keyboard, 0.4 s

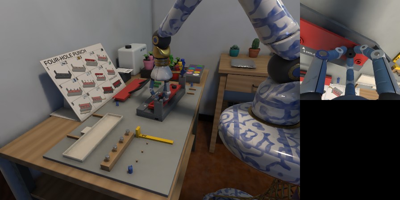R 43 367 752, 0 100 -1, -51 0 -86, 19, tips 0 -16 147, 16 9 146, -16 10 146. Base. Camera 453, -1 45 89, 100 3 0

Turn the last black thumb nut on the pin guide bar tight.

> e45 x15
